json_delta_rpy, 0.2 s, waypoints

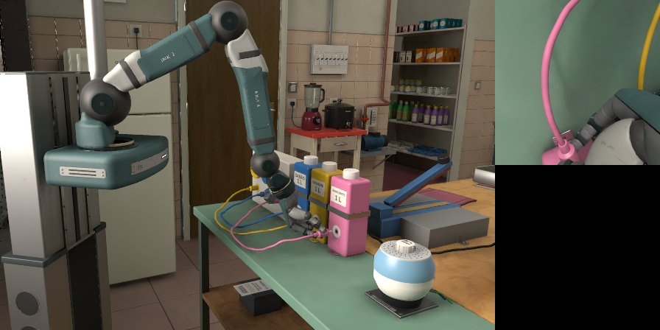R 565 169 67, 89 -14 -42, -28 56 -78, 4, tips 16 33 123, 15 60 125, 6 44 63. Base. Camera 605 -914 488, -21 95 -22, 98 22 1

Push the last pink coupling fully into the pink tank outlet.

{"arm": {"position": {"x": 1.5, "y": 2.4, "z": 0.0}, "rotation": {"roll": -0.1, "pitch": 0.3, "yaw": 0.5}, "grip": 0.00, "thumb": {"thumb_x": 2.3, "thumb_y": 23.7, "thumb_z": -10.1}, "index": {"index_x": 5.1, "index_y": -24.6, "index_z": -10.3}, "middle": {"middle_x": -0.1, "middle_y": 0.0, "middle_z": -0.1}}, "base": {"forward": 0.9, "left": -0.1, "turn_left": 0.0}}
